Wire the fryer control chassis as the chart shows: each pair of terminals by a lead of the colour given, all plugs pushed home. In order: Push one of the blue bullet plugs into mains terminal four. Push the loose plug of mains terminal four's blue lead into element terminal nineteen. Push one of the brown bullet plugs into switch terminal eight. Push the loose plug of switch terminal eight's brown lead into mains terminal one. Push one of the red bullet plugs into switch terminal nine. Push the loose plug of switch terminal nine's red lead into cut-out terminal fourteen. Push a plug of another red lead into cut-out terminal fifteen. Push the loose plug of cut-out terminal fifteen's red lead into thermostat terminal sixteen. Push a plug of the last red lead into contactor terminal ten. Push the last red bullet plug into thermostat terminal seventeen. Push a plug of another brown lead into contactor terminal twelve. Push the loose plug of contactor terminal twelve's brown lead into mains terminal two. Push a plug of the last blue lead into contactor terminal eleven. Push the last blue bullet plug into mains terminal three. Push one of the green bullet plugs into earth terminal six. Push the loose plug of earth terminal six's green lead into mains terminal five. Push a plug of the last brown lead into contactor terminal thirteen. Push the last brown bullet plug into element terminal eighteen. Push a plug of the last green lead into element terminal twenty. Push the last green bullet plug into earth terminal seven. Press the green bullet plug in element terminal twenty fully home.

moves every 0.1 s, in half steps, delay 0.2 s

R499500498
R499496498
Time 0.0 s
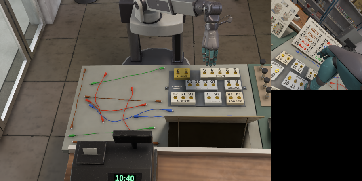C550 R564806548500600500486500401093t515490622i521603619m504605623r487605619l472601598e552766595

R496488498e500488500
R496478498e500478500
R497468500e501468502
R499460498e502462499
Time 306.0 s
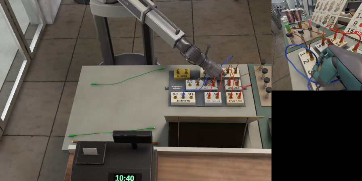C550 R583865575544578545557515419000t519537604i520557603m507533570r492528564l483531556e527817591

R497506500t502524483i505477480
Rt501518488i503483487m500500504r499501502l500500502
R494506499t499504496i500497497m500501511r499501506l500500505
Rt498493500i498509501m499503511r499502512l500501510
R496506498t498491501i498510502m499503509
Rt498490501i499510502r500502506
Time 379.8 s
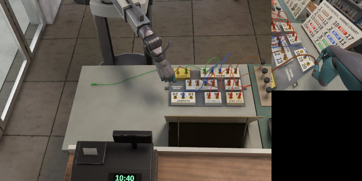C550 R511837541509598519544513411000t518539603i520560604m507533570r492529564l483531556e481783578

R559516477516486469500
R562522477517486468500
R556540480517490468500
R547558482519492469500
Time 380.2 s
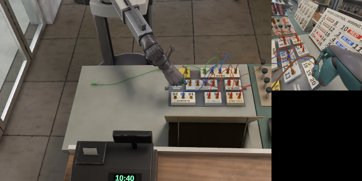C550 R525839537528591532555512418000t517539603i520560604m507533570r492529564l483531556e483789566

R532572489518494478500
R518578493516496484500
R507566496512500493500
R502548499507500499500
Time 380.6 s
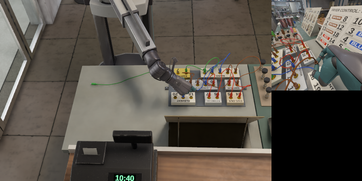C550 R537849534543578545563509423000t517539603i520560604m507533570r492529564l483531556e486805554

R498526501503500500500t501509495
Rt501506497i500494497
Rt501505498i500495498
hold
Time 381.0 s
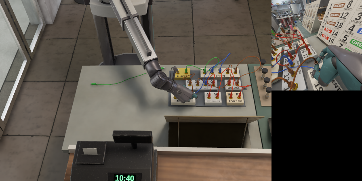C550 R538860534546573550564512424000t517539603i520560604m507533570r492529564l483531556e486815551

hold
R499504496506500498500
R499508493510500497500
R496510493
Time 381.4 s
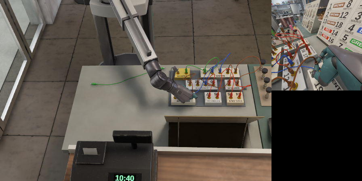C550 R538860534546573550564512424000t517538604i519560605m507533570r492529564l483531556e486815551

R495508497503500500500
R496504498
hold
hold
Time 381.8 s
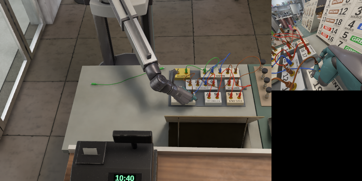C550 R538861533547570554564515425000t518538604i519560605m507533570r492529564l483531556e486818548

R497500500499500498500
R494502502
R490502503499500498500
R487500503
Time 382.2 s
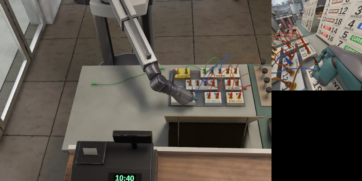C550 R538862533547570554564515425000t518538604i519560605m507533570r492529564l483531556e486818548

R485500504
R487500503
R491502502
Ri501494497
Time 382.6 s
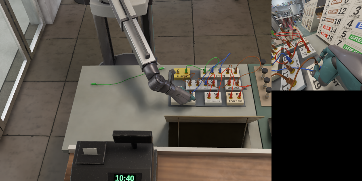C550 R536862534547571553564514425000t518538604i519560605m507533570r492529564l483531556e484818550

R499498498t501507495i501493496
R503496497t501509495i501492496
R507496496t501510494i501491495
R512498495t501506497i500495497
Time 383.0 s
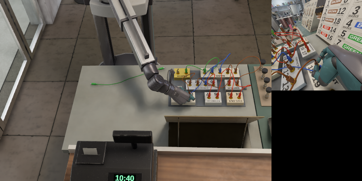C550 R535862534547570553564514425000t517538604i519560604m507533570r492529564l483531556e483819550

R507498496t501505497
hold
hold
hold
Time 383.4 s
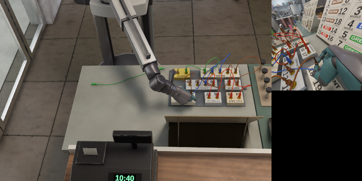C550 R537862534547571553564514425000t517538604i519560604m507533570r492529564l483531556e485818549

R500500500502500499500t501506497i501494497
R500500500503500500500t501507497
R499502498
R499502498
R500506500
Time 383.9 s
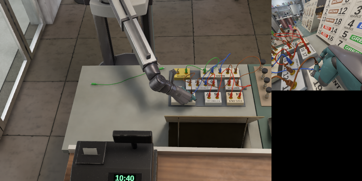C550 R537862534547570554564515425000t517538604i519560604m507533570r492529564l483531556e485818549

R498510501
Rt501508496i501492496
R499506498t501510494i502491495
R500506500t501511493i502490494
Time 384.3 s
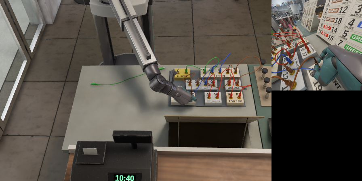C550 R537863534547570554564515425000t518538604i519559604m507533570r492529564l483531556e485819549

Rt501513493i502489494
Rt501514492i502488493
R499508498t502515491
R499512498i502488492
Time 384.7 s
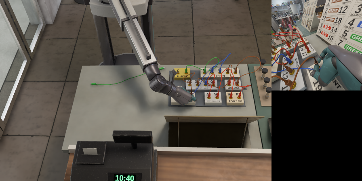C550 R537863534547570554564515425000t518538603i519559603m507533570r492529564l483531556e485819549

R500512500
R500510500
hold
hold
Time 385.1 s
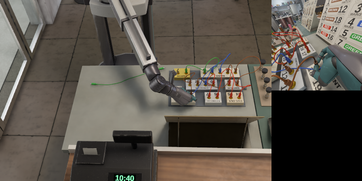C550 R537864534547570554564515425000t518538604i521558602m507533570r492529564l483531556e485820548

R497510500
R497514500
hold
hold
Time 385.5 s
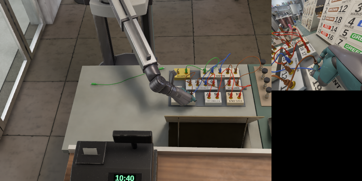C550 R537864534547570554564515425000t520537604i519557602m507533570r492529564l483531556e485820548

hold
R498506501i502490495l500500501
R498504501t499512493i501492497m500500503r500500501l500500502
R498502501497498505500t499503497i500500501m500501509r500501505l500501505
R500500503492498509500t498494501i499507503m500502510r499502512l500500510
